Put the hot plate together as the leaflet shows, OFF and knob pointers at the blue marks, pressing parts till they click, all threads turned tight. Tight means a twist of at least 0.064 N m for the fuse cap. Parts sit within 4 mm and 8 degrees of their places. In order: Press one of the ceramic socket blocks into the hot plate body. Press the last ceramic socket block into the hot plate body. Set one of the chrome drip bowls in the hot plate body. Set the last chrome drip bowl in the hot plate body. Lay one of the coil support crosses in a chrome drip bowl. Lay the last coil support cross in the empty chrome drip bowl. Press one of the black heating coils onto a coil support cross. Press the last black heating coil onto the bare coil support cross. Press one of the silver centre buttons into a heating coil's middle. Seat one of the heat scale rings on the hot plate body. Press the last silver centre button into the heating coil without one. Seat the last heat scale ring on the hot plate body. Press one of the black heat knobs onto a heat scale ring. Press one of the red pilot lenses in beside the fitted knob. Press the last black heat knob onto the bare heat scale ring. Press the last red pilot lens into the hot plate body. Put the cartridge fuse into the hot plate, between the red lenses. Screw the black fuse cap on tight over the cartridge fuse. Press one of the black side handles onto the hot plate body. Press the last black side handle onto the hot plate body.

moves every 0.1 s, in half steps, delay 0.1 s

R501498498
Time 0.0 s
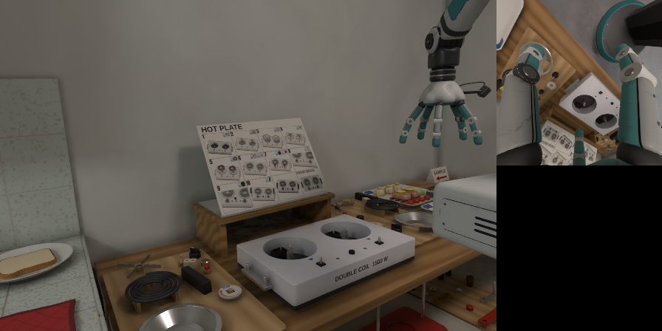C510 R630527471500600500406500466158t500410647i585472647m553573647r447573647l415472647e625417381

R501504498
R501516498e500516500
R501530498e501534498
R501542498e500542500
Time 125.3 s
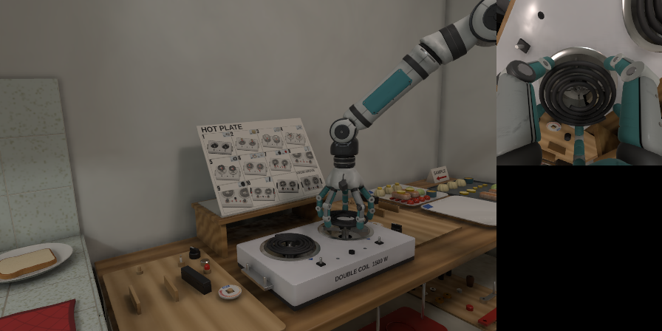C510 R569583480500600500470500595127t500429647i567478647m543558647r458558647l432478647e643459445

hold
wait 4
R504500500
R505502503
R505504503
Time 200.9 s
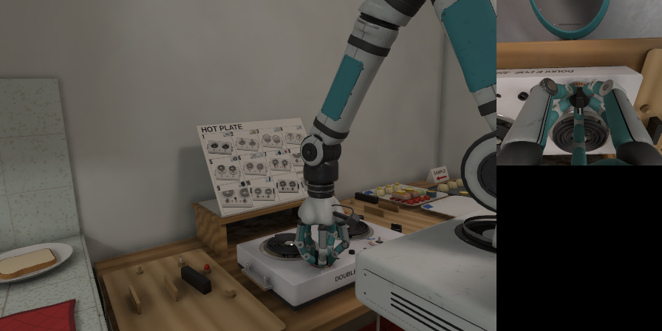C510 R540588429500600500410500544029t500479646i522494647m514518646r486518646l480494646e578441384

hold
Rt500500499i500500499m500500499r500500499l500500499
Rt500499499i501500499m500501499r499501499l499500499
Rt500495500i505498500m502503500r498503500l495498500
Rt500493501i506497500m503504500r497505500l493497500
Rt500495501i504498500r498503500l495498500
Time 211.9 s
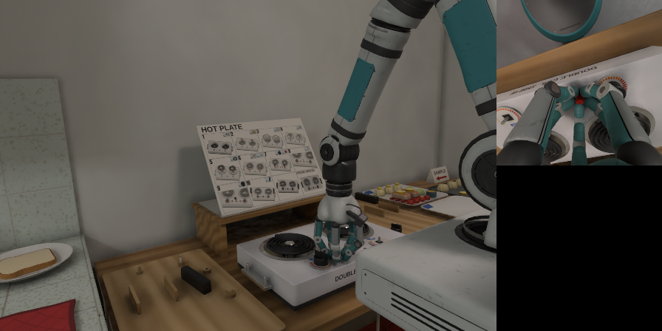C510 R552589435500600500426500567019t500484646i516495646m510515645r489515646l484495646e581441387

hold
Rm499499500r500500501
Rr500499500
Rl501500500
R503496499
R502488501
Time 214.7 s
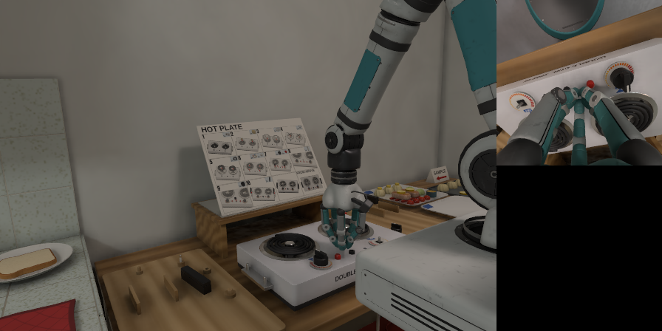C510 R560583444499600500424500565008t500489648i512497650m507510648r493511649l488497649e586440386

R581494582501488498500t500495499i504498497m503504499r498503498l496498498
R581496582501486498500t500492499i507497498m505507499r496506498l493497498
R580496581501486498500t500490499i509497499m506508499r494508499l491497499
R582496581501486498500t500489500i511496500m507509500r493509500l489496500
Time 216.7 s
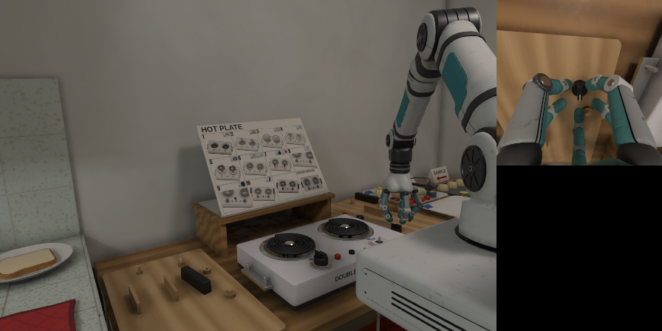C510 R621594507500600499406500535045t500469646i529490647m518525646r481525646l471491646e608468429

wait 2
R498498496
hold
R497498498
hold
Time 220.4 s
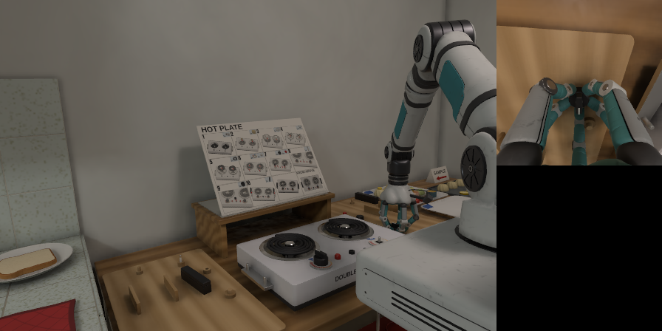C510 R620602508500600500406500535027t500479645i520494646m512517646r487518646l480493646e608472432

R475442460l531512477
R452448428500502500500
R441450410500504500500
R437454405500504500500
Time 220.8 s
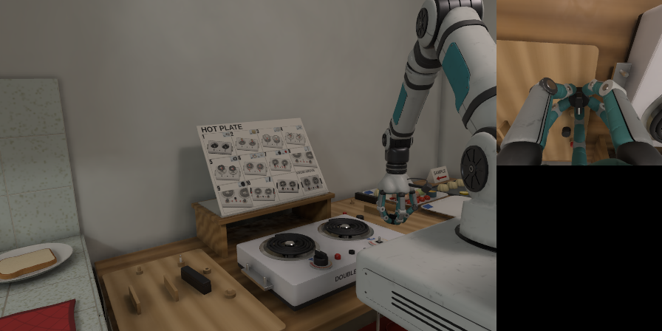C510 R611590494500600501407500537027t500479645i520494646m512517646r487518646l480493646e603458420

R438458404500504500500
R438460404497504501500i467509476m480472475l531513476
R438462404497504501500
R437466405
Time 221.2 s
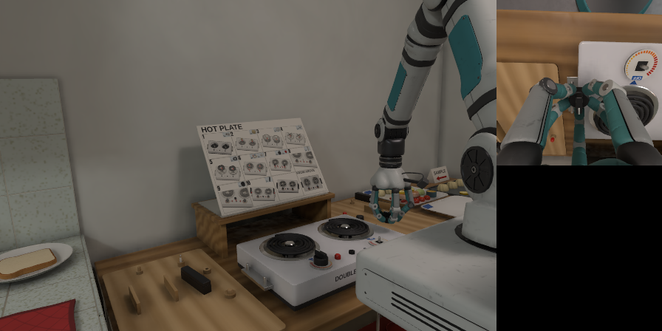C510 R597581473500600501408500540027t500479645i520494646m513517646r487518646l480494646e596446402

R441472410499502502500
R448482419499504502500
R463500441
R477516464
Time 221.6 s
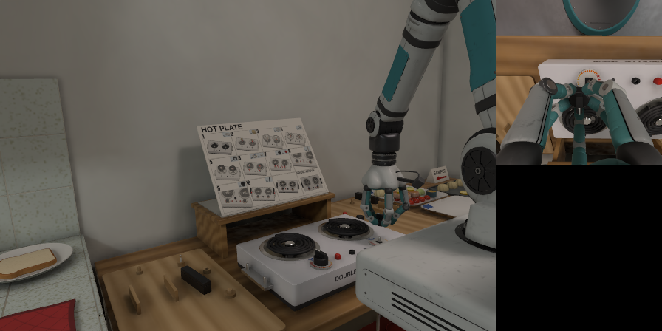C510 R586578456500600501409500541027t500479645i520494646m513517646r487518646l480494646e593440387

R490522485
R499518495
R503510499
hold
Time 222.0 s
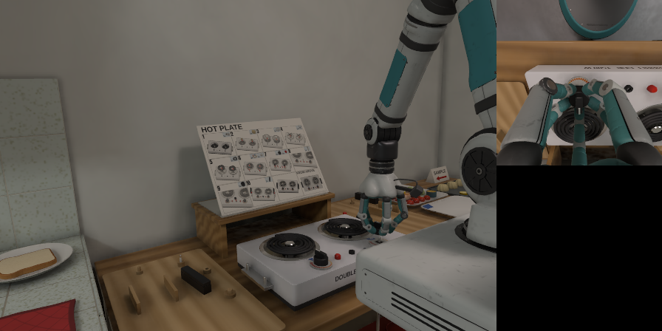C510 R585582454500600500409500541027t500479645i520494646m513517646r487518646l480494646e593441389

hold
R500498500
hold
Ri466508476m479473475r520472475
hold
R503500499
hold
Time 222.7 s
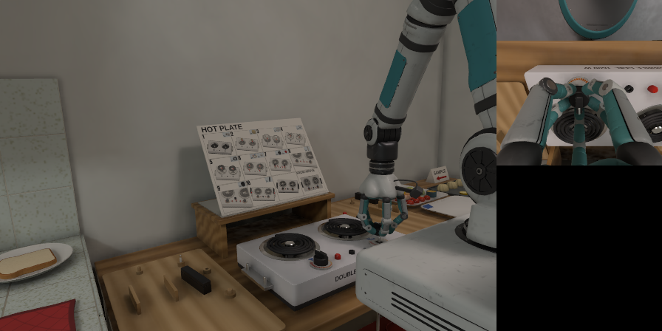C510 R585582454500600500409500541027t500478645i520493646m513516646r488518646l480494646e593441390

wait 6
R499502502500502500500
R499506502498504499500
R502506501
R503506499
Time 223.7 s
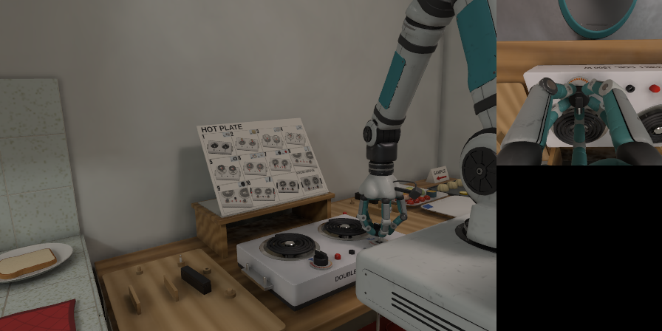C510 R584583454500600500410501543027t500478645i520493646m513516646r488518646l480494646e592441391

R501508498
R501508498
R501508498
R501508498
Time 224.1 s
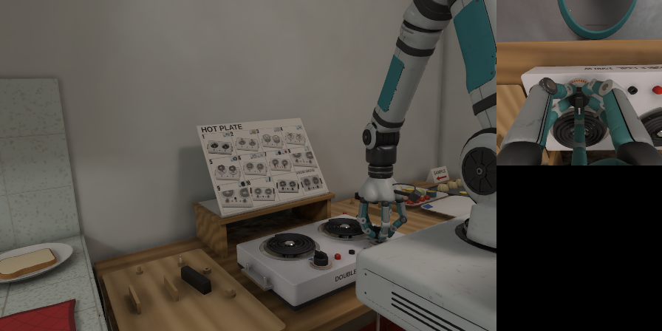C510 R584585454500600499410501543027t500478645i520493646m513516646r488518646l480494646e592442393

R501506498
R503504499
R503502499
hold
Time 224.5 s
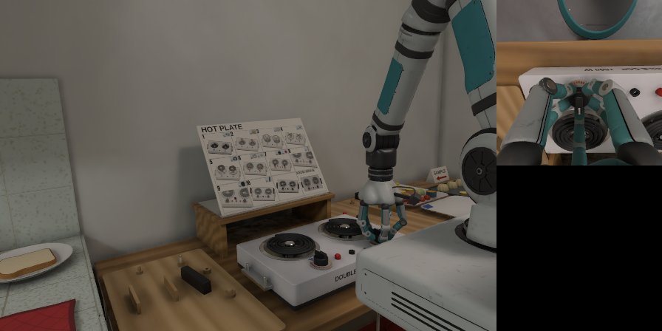C510 R584587454500600499410501543027t500479645i520493646m513517646r488518646l480494646e592442394

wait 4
R501502498
R501506498
R501508498
R503510499
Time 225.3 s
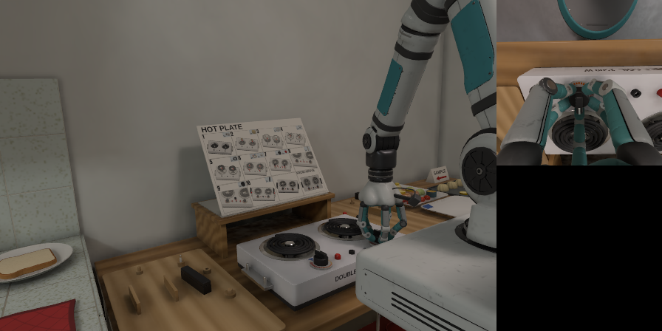C510 R584587454500600500410501543027t500478645i520493646m513516646r488518646l480494645e592443395

R503514499
R501518498i467508477m478474475r519472476l531511477
R501520498i467511476m479473476l531510477
R503524499
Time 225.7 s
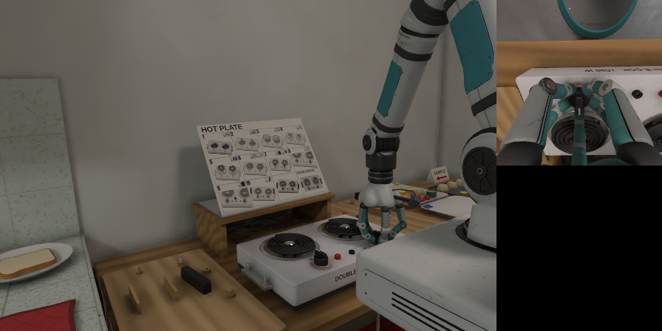C510 R584588455500600500410500543026t500478645i520493646m513516645r488517645l480494645e592443396

R502500501
R503498499500500500500
R503502499
hold
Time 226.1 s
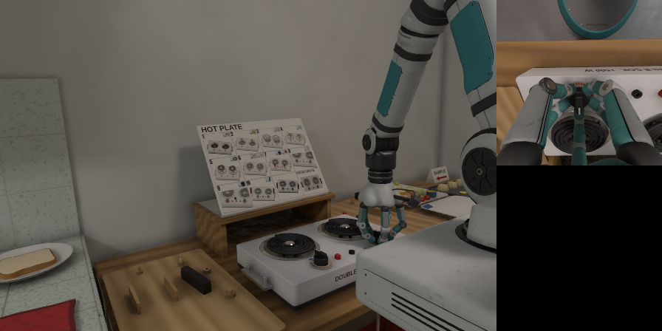C510 R584588455500600500410500543027t500478645i520494646m513516646r487517645l480493645e592443395

hold
hold
R503498499
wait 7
Rt500519489i472509482m483477482r517477482l526508483
Rt500507497i488504495m493491495r507491495l511504495
Rt500499500i499500500m499500500r500499500l500500501
Ri500500499m500500499r499500500l499500500
Ri500500499m500500499
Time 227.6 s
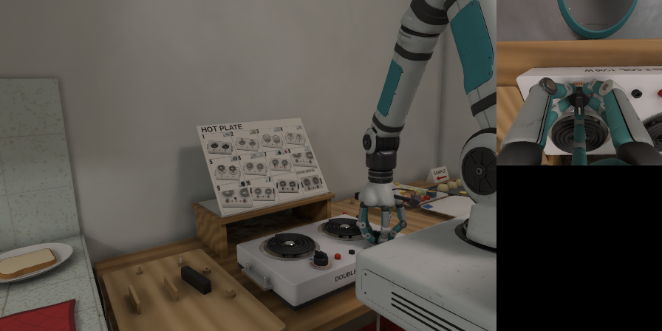C510 R584588455500600500410500543030t500477646i522493647m514518647r487519646l479493646e592443395

Rt500500499i500500499m500500499r500500499l500500499
R501500498t500498499i502499499m501501499r499501499l498499499
Rt500496499i503499499m502502499r498502499l497499499
Rt500497500i503499500m502502500r498502499l497499499
Rr498502500l498499500
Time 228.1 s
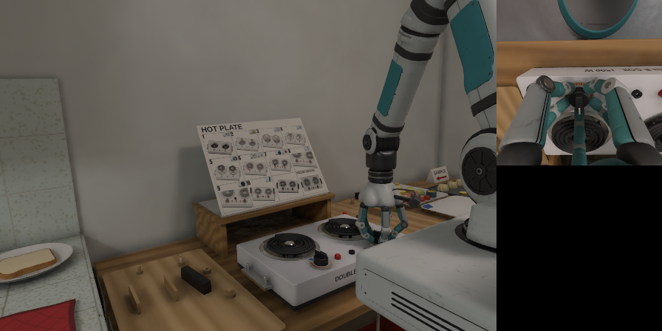C510 R584588454500600500410500543036t500473645i525492645m516520645r485521645l476492645e592443395

Rt500499501i502499501m501503501r499502501l498499501
Rt500499501r499502501l498499501
Rt500499501
hold
Rl499500501
R503496499i501500500
R503478499
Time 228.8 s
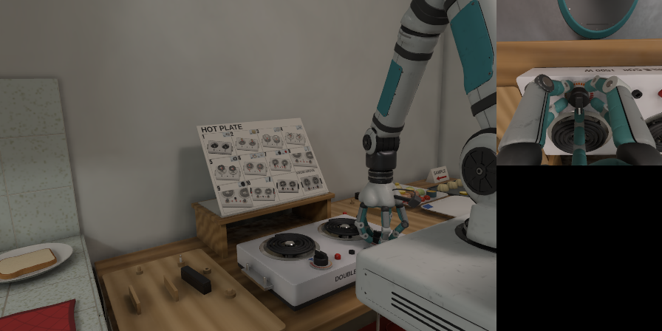C510 R584588454500600500410500543041t500472646i527491646m517523646r483523646l473491646e592443395

R501458503t500501500i499500500l501500500
R502446529500498500500t500504500i496501500m497497500r502497500l504501500
R505444563t500504500l505502500
R508458593500498500500t500504500i496501500l505502500
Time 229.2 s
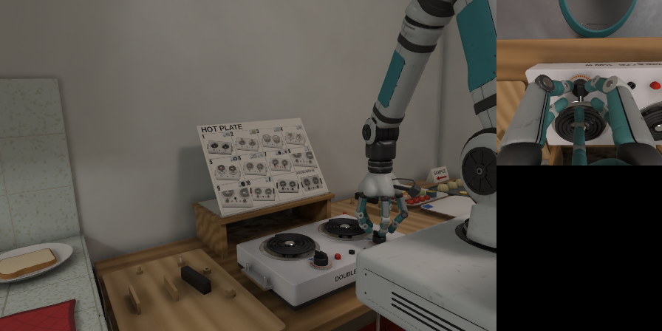C510 R585577461500600500409500542036t500475646i525492646m515521646r485521646l475492647e593441391

R510478610500496500500t500503500i496501500m498497500r502497500l504501500
R508490616499496502500t500502499i497501499m499498499r501498499l504501498
R508494616500496500500t500509496i487504494m492489494r508489494l513504493
R508496616502496501500t500501500i499500500m499499500r501499500l501500500
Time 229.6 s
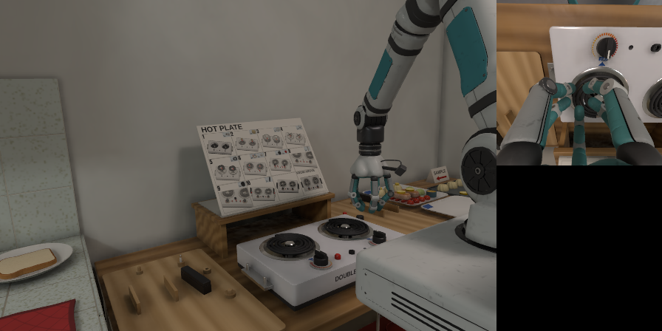C510 R586574484500600499408500540030t500478646i521493646m513518646r486519646l480493646e592449407

R509498614502496501500t500501500i497501499m498498499r501498499l503501499
R509500614503496499500t500506497i490503495m494492496r505493496l509503496
R509500614503494499500t500498501i503499502m502503502r498503502l497499502
R508504613i506498503r498504503l494498503
